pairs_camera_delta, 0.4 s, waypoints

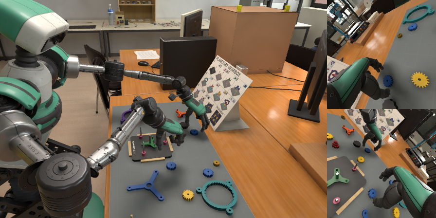R 22 134 857, -2 87 49, 88 -22 42, 60, tips 15 9 124, 24 84 125, 6 84 126, -10 40 66, -22 39 59. L 151 83 1076, -1 87 48, -87 -25 43, 60, tips 15 -9 124, 24 -85 125, 6 -85 126, -10 -41 66, -22 -39 60. Base. Camera 1377, 2 -87 -49

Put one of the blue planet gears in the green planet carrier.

R: position x=+11 y=+56 z=+15 rotation rx=+0.0 ry=-1.8 rz=-0.9 grip=+1 thumb thumb_x=+0 thumb_y=+0 thumb_z=+0 index index_x=+0 index_y=+0 index_z=+0 middle middle_x=+0 middle_y=+0 middle_z=+0 ring ring_x=+0 ring_y=+0 ring_z=+0 little little_x=+0 little_y=+0 little_z=+0 | L: position x=-1 y=+1 z=+0 grip=+1 thumb thumb_x=+0 thumb_y=+0 thumb_z=-1 index index_x=-1 index_y=+0 index_z=+0 middle middle_x=+0 middle_y=+0 middle_z=-1 ring ring_x=+0 ring_y=+0 ring_z=+0 little little_x=+0 little_y=+0 little_z=+0 | base forward=+0 left=+0 turn_left=+0.0
